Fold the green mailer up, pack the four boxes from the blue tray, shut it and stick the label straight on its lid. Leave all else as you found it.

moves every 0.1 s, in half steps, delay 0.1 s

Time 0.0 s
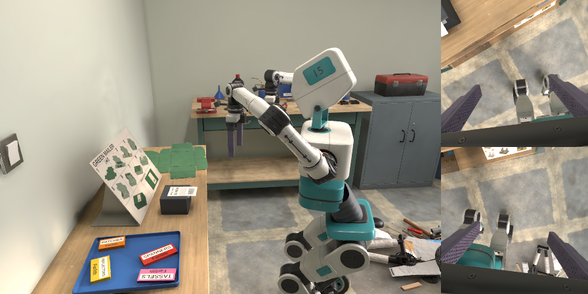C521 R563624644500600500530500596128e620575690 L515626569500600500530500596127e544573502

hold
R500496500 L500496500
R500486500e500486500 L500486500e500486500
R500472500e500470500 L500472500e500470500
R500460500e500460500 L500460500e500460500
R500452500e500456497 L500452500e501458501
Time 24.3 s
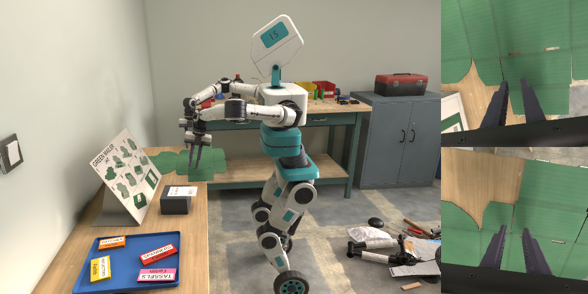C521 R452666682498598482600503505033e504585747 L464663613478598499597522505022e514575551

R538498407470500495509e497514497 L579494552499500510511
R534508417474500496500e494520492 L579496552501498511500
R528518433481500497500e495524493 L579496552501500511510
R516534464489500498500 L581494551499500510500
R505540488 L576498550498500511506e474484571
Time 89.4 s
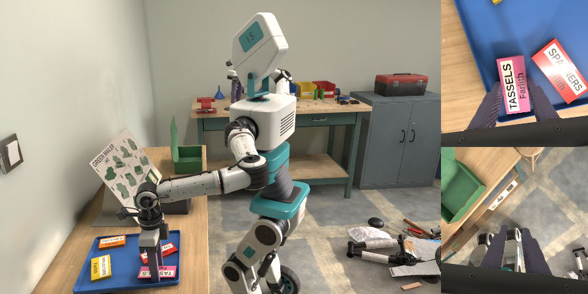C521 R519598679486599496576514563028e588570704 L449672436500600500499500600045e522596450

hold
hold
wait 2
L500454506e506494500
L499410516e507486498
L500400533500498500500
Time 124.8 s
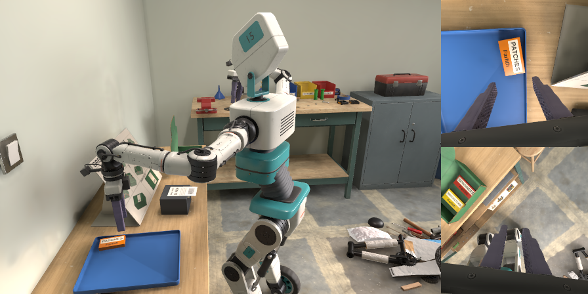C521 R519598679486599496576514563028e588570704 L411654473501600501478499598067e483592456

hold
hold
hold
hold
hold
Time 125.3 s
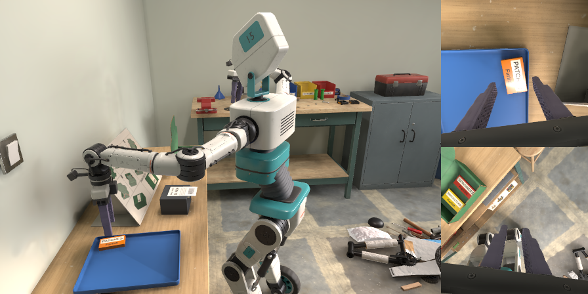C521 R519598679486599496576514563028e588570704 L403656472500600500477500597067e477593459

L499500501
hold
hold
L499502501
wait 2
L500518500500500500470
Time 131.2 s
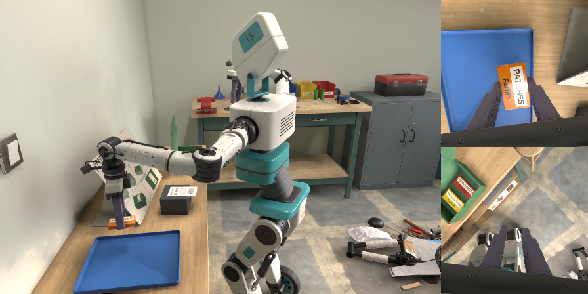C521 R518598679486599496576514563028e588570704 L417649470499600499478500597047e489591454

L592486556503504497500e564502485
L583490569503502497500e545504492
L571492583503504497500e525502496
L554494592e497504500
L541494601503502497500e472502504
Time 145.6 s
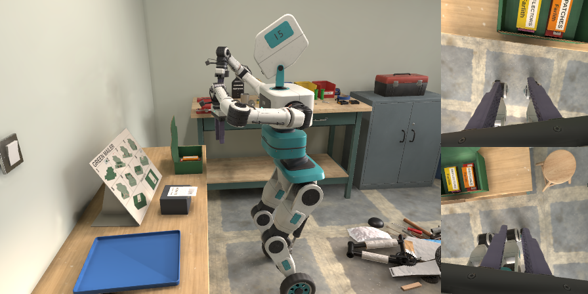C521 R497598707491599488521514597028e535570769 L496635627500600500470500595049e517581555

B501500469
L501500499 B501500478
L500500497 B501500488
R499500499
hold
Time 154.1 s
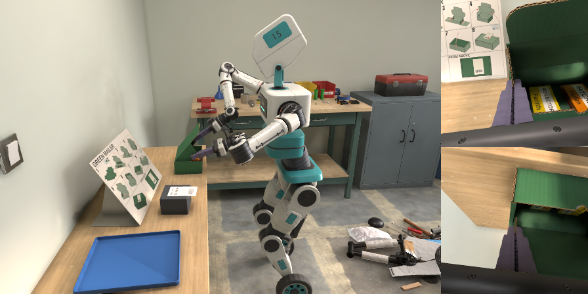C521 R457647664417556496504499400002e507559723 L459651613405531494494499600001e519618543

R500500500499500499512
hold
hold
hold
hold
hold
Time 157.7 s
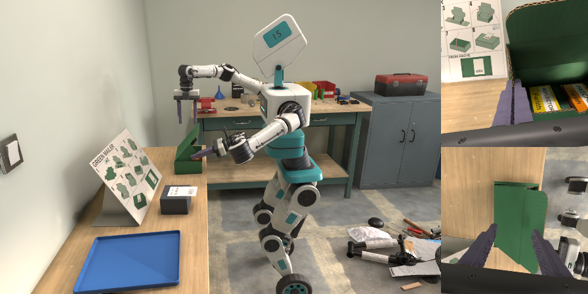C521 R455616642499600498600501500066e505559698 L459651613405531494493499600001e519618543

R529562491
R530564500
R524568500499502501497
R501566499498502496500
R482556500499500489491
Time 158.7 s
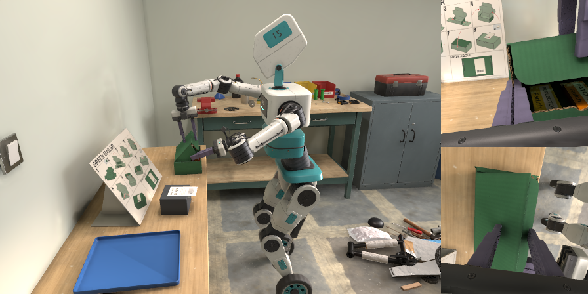C521 R457638638516599501599484506049e501575688 L459652613405530492492500600001e519618544

R492520500
hold
R496514502499502501500
hold
hold
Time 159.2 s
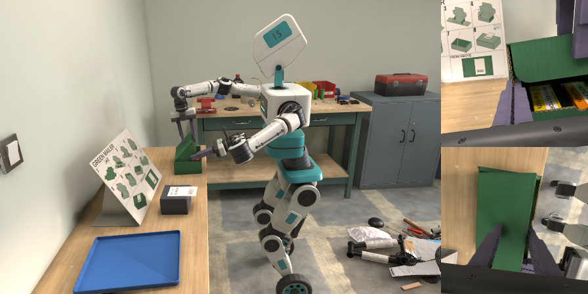C521 R455640638514599501599486506048e501575688 L459652613405530492492500600001e519618544

L502498504503502500512
hold
hold
hold
hold
hold
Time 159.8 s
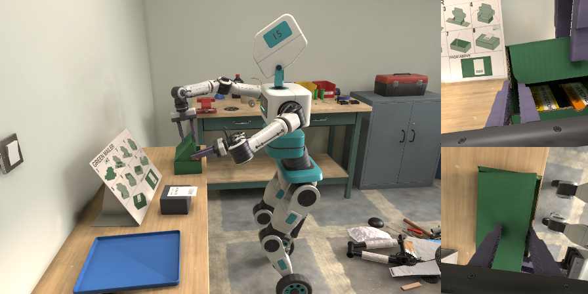C521 R455640638513599501599487506049e501575689 L460651614405530493493499600013e519618544

L501500499501500496500
L523496502502498483500
L543494503503496470500
L550492504504496463500
L545492495502496462507e492478500
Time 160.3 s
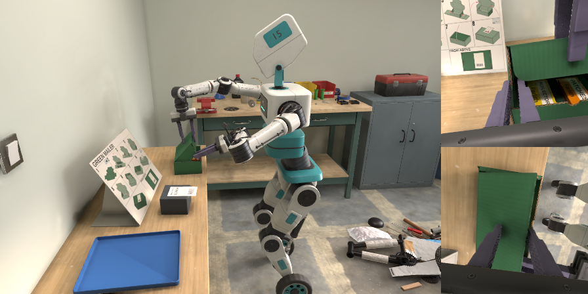C521 R455640638513599501599487506049e501575689 L465650614409542493491498600013e518617544

L529494464502496462500e512468465
L505494437505500464512e542462433
L468496437510504471500e557462419
L438498447514508475504
L417498455517510481500
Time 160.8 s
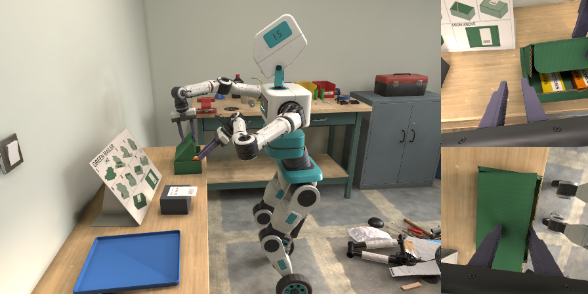C521 R455640638513599501599487506049e501575689 L469648604428569495490497599025e525609532

L406498461519512485504
L403498464519512485500
L403498467519512485505
L404500473521514486500
L407506489522514485510
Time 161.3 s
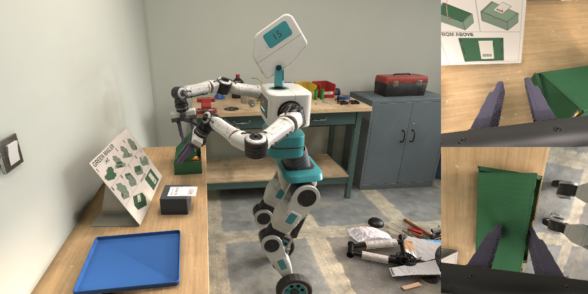C521 R455640638513599501599487506049e501575689 L444647593441580515499481598038e531605526

L427520531522514482500
L449532572522514482507e444512562
L468540595520512483500e445512567
L483542600516512485504
L498542592512510489500
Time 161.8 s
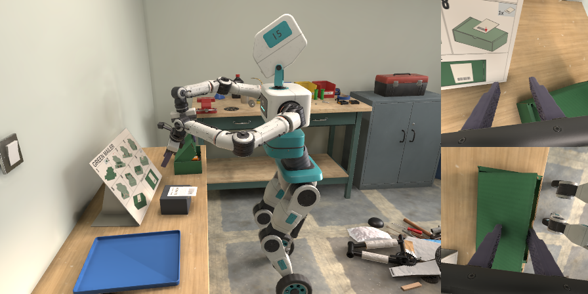C521 R455640638513599501599487506048e501575689 L427652604458582539507460591055e519607539

L511538577510506492500
L524536557
R496510502501502501500 L528530538
R500516503499500510500 L518518519
R504522501498496517500e499472552
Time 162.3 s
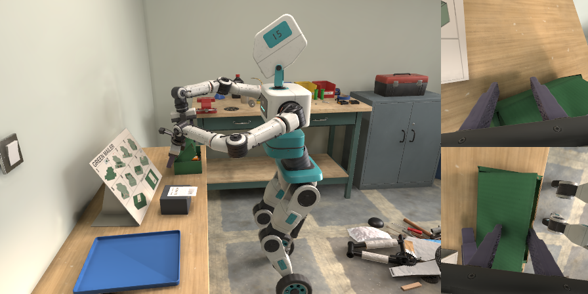C521 R455640638513599501599487506048e501575689 L431661623465581547509453588059e515613547

R506522503497496521500
R506520503497496521500
R506520503497498521500
R506520503498500520500
R506520503497500519500 L501506501
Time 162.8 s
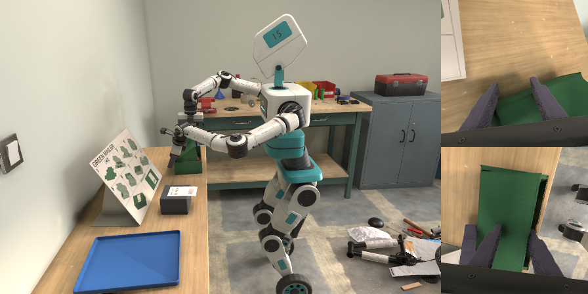C521 R457645638493600500599507510048e502568701 L431661623465581547509453588059e515613547

R506520503497500519500
R506522503498500517500
R506522503499500516500
R504522501499500513500
R506520503499500504512
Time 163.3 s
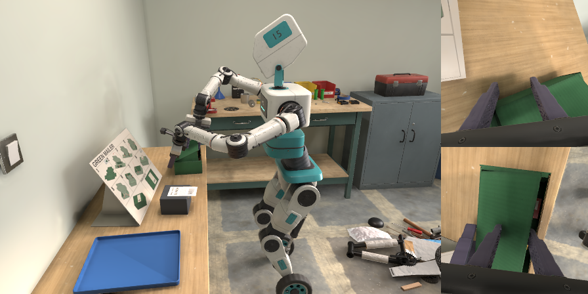C521 R459649639475597498596525510049e503563707 L431661623465581547509453588059e515613547

R510516504501500490500
R516514503502500477520 L500498494
R514514502503500473500 L496472469
R514512502504500471504 L493442442500500500497
R517514502503500476500 L506432433501500499497
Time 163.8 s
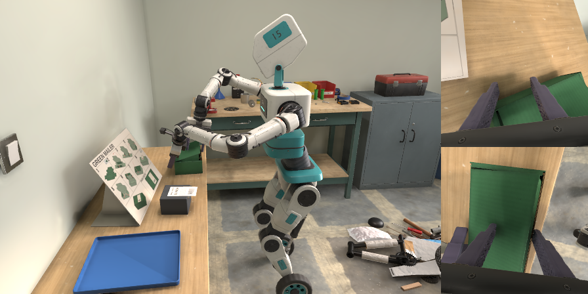C521 R462652639483599498598517510069e502566706 L431659621466582547509453588059e515612546

R513514501500500482500 L523438435503498494500
R507516501502500489500 L549448445502496491500
R504516501501502493500 L571456454502496489500e542476444
R504512501 L580460456504496487490
R503500503500500497500 L581462457504496487485
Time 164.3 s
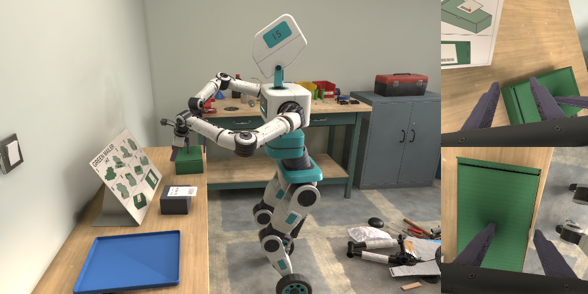C521 R464656639497600500599503510074e500571704 L440643604468582547504451587056e523605533

R498466509500496497500 L580462459504496487500
R491436513499492499496 L581462457504496487494
R487446523497482503500e508472526 L581460457505496486500
R486476530496470507493e508482542 L574466462504496487500
R484490536493466510500 L543480479
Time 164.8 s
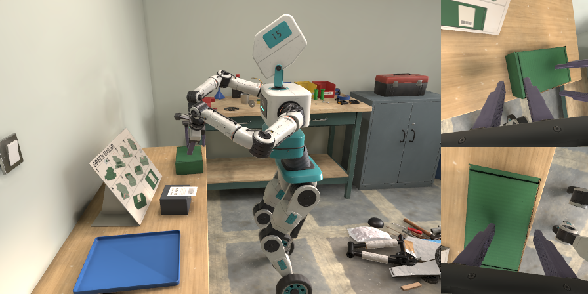C521 R463647642497600498598503517073e502568707 L462632592475584549494448585035e538601520

R482494538493466510496
R481494539495464509500 L499500501
R482494538496464510497
R484494539495466512500 L500500500501500499500
R484494539493466510497
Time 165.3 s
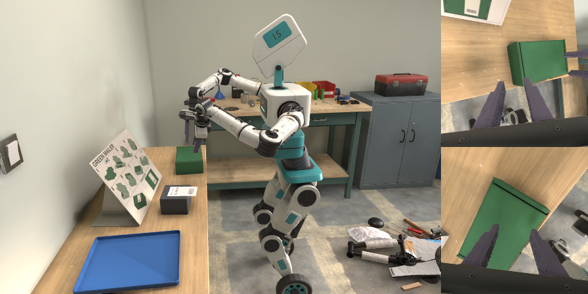C521 R458644652489599491586514549059e504567722 L468630589477584549492448585035e542599518

R482494538493466510500
R484494536495466509496
R485494538495466509500
R485494538495466512497
R485494538495466512500
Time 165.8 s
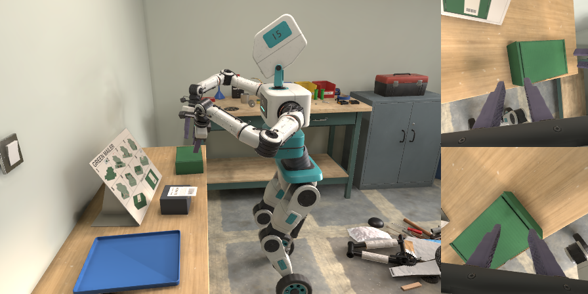C521 R454643663484597481564525573052e508571737 L468630589478584550492448585035e542599518

R485494538493466510497
R485494538495464509500e518516537
R485494538495464509497e519510533
R485494538493466510500e517516532
R485494538495466512496
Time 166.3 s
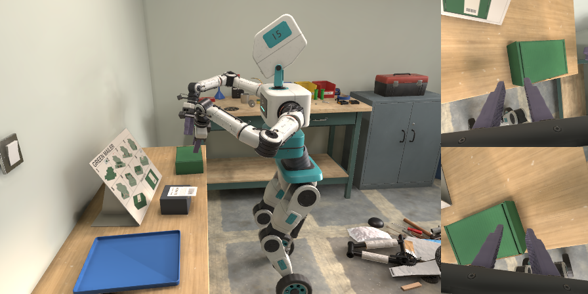C521 R450641673483594470534534588043e513575748 L468630589478584550492448585035e542600518

R485494538495466512500 L500500500
R486492536493466510497
R486494539495464509500
R488494535496468510500
R493496520497482506500
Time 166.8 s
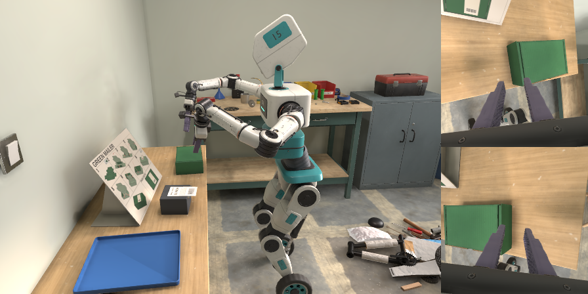C521 R446639684486590459500541591036e516581755 L468630589478584550492448585035e542600518

hold
hold
hold
L499502483488508508497
L498504463478516515496
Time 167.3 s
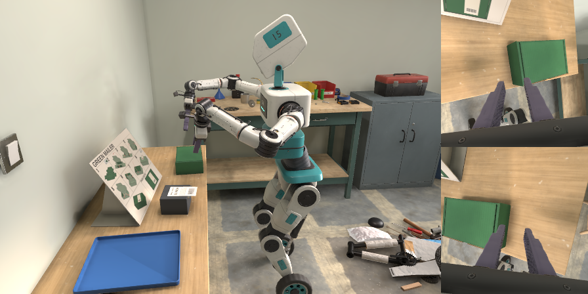C521 R445638686487589457492542590036e517582756 L468630589478584550492448585035e542600518

L496504456475518518500
L496504456474518520500
L496504456473516518500
L498502458473516518500
L498502458473518518500
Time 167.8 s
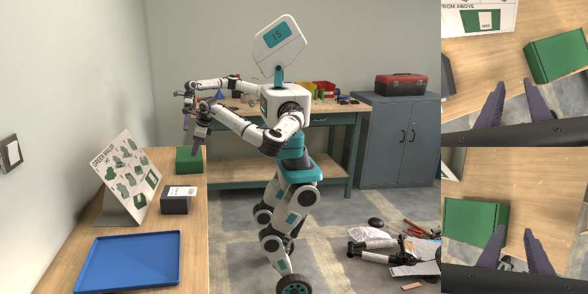C521 R445638686487589457492542590036e517582756 L467631578470589534513469594035e545598516

L498502458474518517490
L498504460475518518500
L501504460474518520500
L502504462473516518500
L504506463474516517497
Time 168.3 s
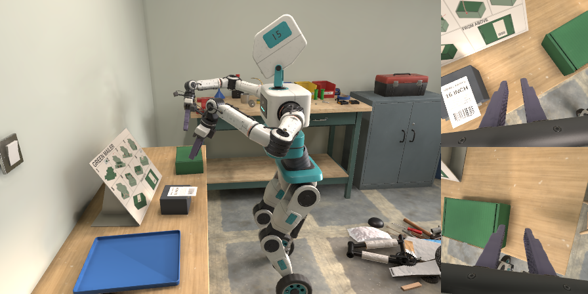C521 R445638686487589457492542590036e517582756 L466632567458589518533497594024e552597513

L505506464475518518500
L508506464475518518500
L510506466474518520500
L511508467473518518500
L514506467474516517500
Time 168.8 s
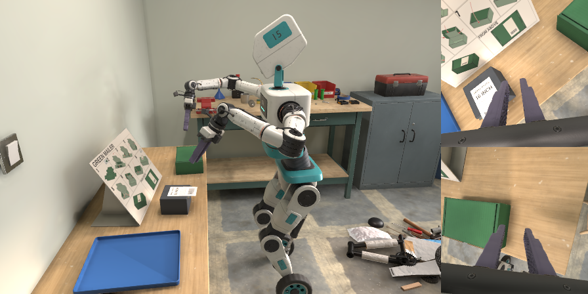C521 R445638686487589457492542590036e517582756 L468633557444583505546526585021e564596509

L515506468475516518500
L518508471475518518500
L520510472475518518500
L518508474474518520500
L520508475473518518500
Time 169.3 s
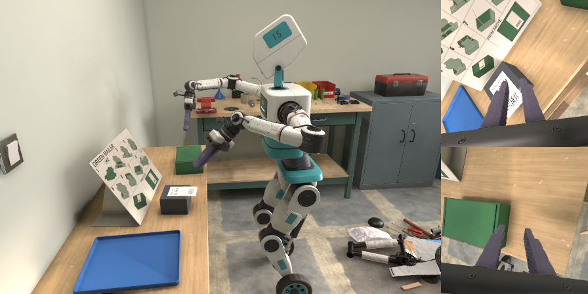C521 R445638686487589457492542590036e517582756 L472635548430571496551554567021e581593507

L521508473474516517500
L521508473475516518500e566482511
L521508473475518518500e565482515
L520506475475518518500
L520508475474518517500
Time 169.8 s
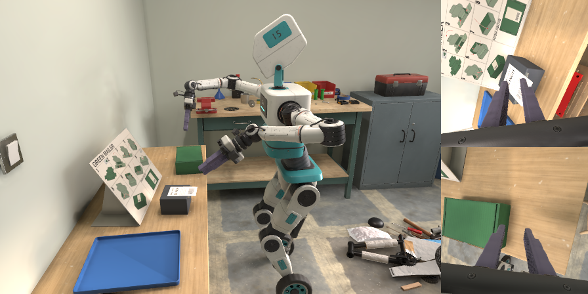C521 R445638686487589457492542590036e517582756 L478637541417556493548577542021e599587510

L521506476474518520500
L523506475474518520500
L523506475474518520500
L521508476474518517500
L522508479475516515500
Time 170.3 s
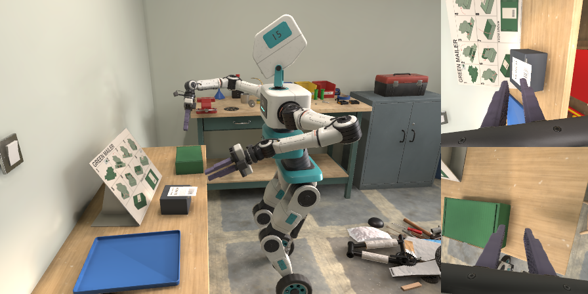C521 R445638686487589457492542590036e517582756 L484639534408538497538592514021e614588515

L514506488485510511500
hold
hold
hold
L483532498500502500500
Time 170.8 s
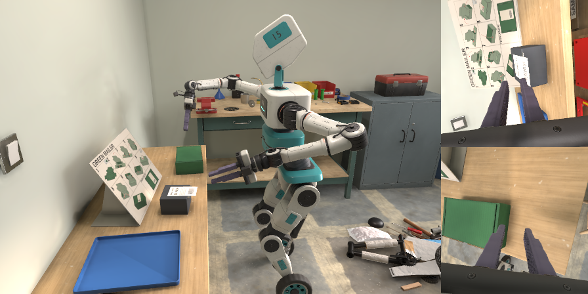C521 R445638686487589457492542590036e517582756 L487641532405531500531595500021e621595519

L464560498500504500503
L456560498
L459546498500502500500
L462524501
L463508499
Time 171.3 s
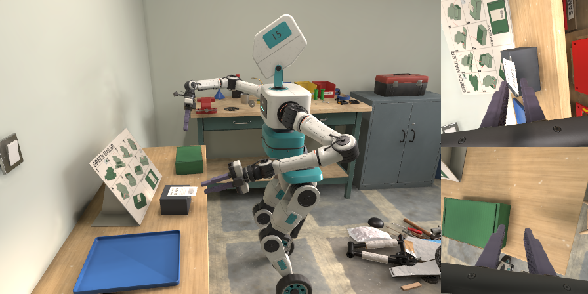C521 R445638686487589457492542590036e517582756 L478652531405530502530595499024e611606515

L465504500
L466502502500500497475
L479496500e470484489
L493492499500500500500e488484495
L497476500e496476496
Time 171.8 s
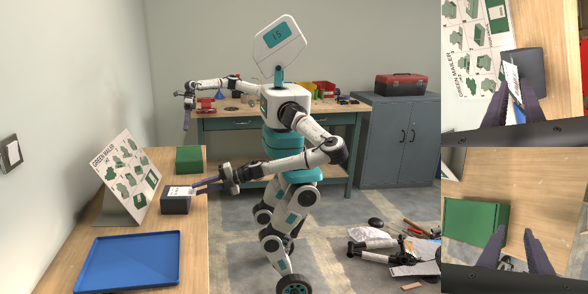C521 R445638686487589457492542590036e517582756 L469653531405531503531595499012e601604511

L494460500e498470496
L487446499e498472496
L480438504
L473444524
L464456549500498500500
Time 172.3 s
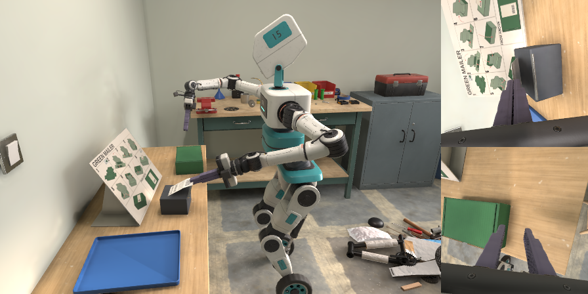C521 R445638686487589457492542590036e517582756 L467642532405531503531595499000e599597510

L460474574500496500500
L460492593500496500500
L460500601499496501500
L462502603499496501500
L467500605501496501500
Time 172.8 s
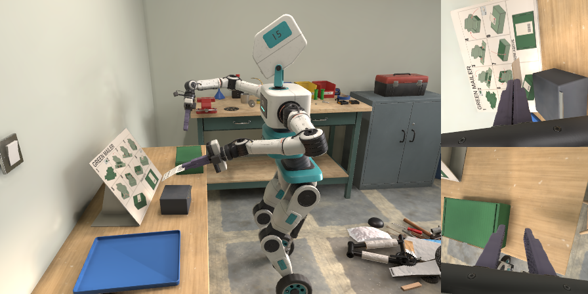C521 R445638686487589457492542590036e517582756 L456636552405531500531595500000e577596507

L474500606501496501500e374502526
L483504606500496500500
L490502607500496500500
L499504609500496500500
L507502609500496500500e387516581
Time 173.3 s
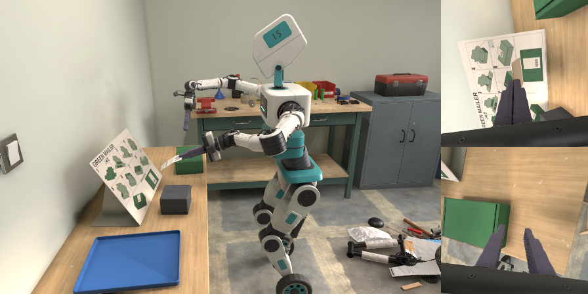C521 R445638686487589457492542590036e517582756 L450637582405531497531595501000e543598517

L513502608500496500500e394514591
L516502608500496500500
L517504607
L518504608500496500500e427518614
L518504608e437510624
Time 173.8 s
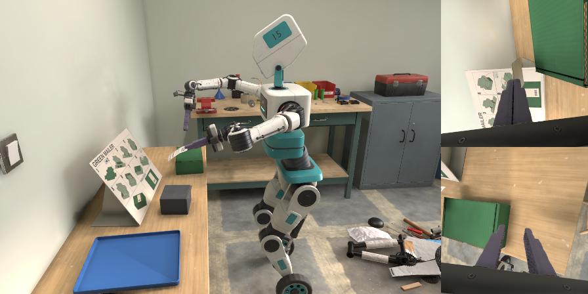C521 R445638686487589457492542590036e517582756 L454637612405531493531595502000e516604542

L518502608500498500500e453512621
L518504608500498500500e467520621
L519504601500496500500e478518617
L512502562
L504500520
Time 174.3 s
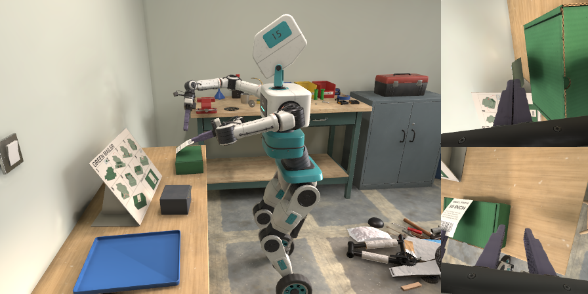C521 R445638686487589457492542590036e517582756 L459638641405530490530595503000e504608576

L500500500
hold
L500502500
L503516500500502500500
R501502493501500501500 L507532501500504500500
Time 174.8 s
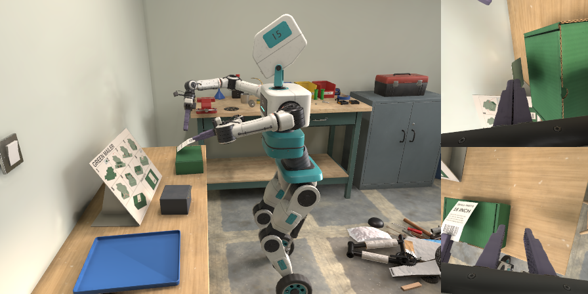C521 R445638686487589457492542590036e517582756 L460638644405530490530595503000e504609578

R499510456511500502500 L510536501
R499516418523500502500 L513532501
R496520400528500501500 L513532498
R496520400529500504500e450466394 L511530499
R498518401529500504500 L509530502
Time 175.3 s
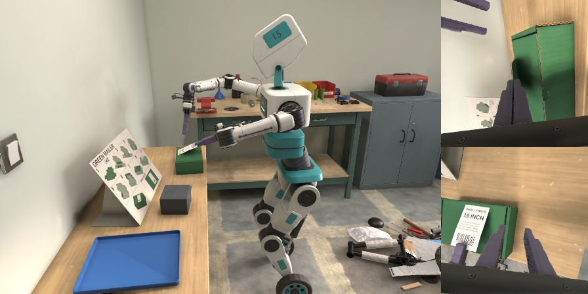C521 R444642671486594470491529595036e509579743 L463647644405530491530595503000e505614579

R496518402529500504500 L509528502
R499532405526500504500 L504516501
R501546418523500504500
R501550445516500503500
R501546472507500501500 L500500500500500497514
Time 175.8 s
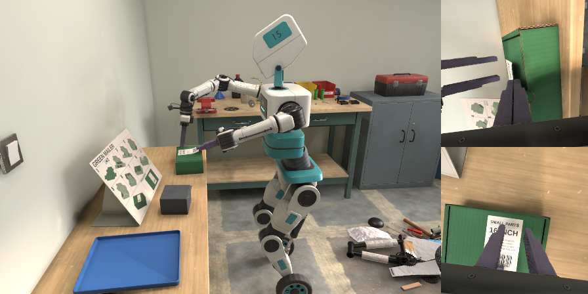C521 R444650646483598495491504599036e499576709 L464653644405530491530595503000e506617580

R501528490 L500496500
L503492500500500500500
hold
R500506500500500500500 L501498499
L514496499
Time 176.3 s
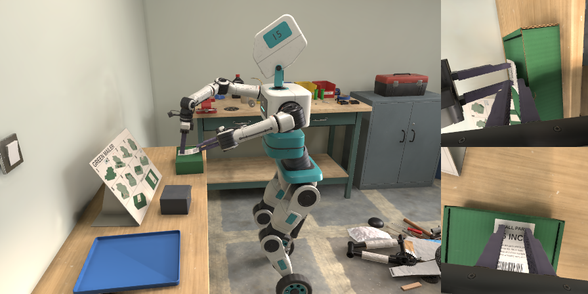C521 R444655642483598498491500600036e499579704 L465652644405531491531595503013e506617579

L528492501501502501500e495484509
L533490500503506500507e480420522
L517488481504516501500e481400483
R500504500 L502486462507526501514e499428426
R503494500 L496486453511532499500e515444387
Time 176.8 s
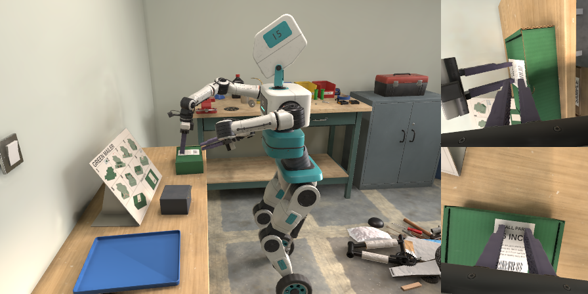C521 R444655642483598498491500600036e499578703 L470649643405530498530595503013e503604580

R508482500 L496486456511534499506
R534484504 L498486458510534501500
R557498508 L500486452510532501508e566460363
R543512506 L501486433510530501500e598466349
R517518502 L501486415508528500509e632466347
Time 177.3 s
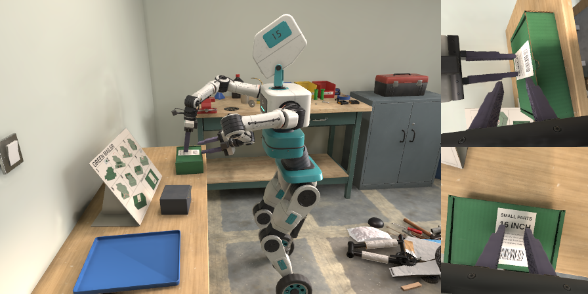C521 R451653643482598498491500600036e499575708 L470645630409528530530595503042e513591546

R504502498 L502488405508526500500e660478361
R507482501 L502490408510526501509e674500385
R526480504 L506490419507524501500e664524419
R546494506 L506492430506520500500e642538447
R548506506e502492513 L504496442506516500500e612544471
